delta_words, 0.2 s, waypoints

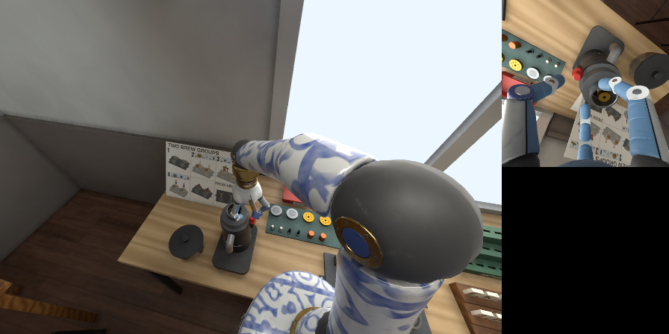R -12 548 335, 0 100 0, -97 -1 23, 56, tips 0 -44 147, 27 16 146, -28 16 147. Base. Camera 844, 0 71 70, 100 0 0

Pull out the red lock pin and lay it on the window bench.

R right 15 down 7 away 3 tipaway 0 close 12t500512500i496498500m504497500 B500500500
